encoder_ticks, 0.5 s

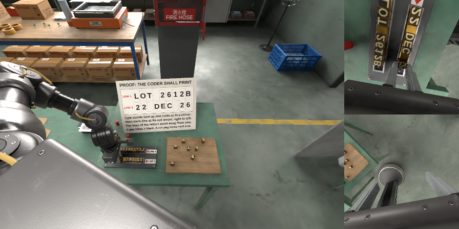R joints -34 145 34 124 -53 27 165, 441 -317 395, 0 0 -100, 0 -100 0, 110. L joints 68 68 -121 122 -47 -32 -110, 275 416 35, 0 0 -100, -89 -45 0, 19. Torso joints 911. Base. Head 28 50. Camera 119 36 743, 57 30 -77, 47 -88 0
1656,3696,2435,3454,1449,2351,3929,110,2827,2826,672,3435,1514,1689,794,19,911,0,0,2048,2365,2616

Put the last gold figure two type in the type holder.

1656,3696,2435,3455,1449,2351,3929,110,2813,2814,674,3423,1529,1685,790,10,911,0,0,2048,2364,2616
